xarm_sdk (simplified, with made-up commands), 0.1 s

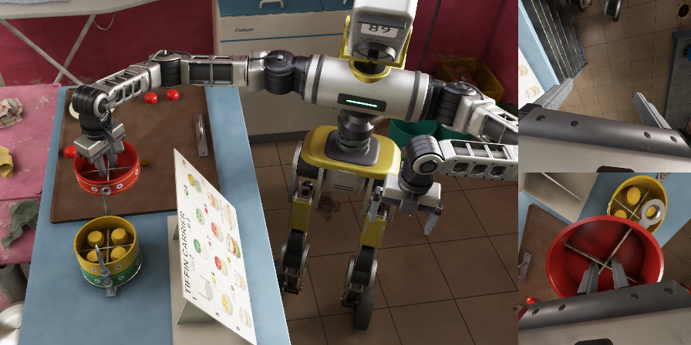R 392 -563 239, 0 0 -100, 94 -34 -1, 24. L 379 137 265, 0 0 -100, 0 100 0, 110. Base. Camera 1174 2 1189, -67 -16 -73, -26 96 3
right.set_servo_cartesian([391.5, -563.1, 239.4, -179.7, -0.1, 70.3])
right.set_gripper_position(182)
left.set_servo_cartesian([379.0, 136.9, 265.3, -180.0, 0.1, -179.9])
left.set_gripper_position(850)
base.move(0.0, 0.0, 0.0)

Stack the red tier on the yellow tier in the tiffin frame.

right.set_servo_cartesian([445.8, -552.6, 240.4, -180.2, -0.2, 70.3])
right.set_gripper_position(106)
left.set_servo_cartesian([379.0, 137.1, 265.2, -180.0, 0.1, -179.9])
base.move(0.0, -0.1, 0.0)
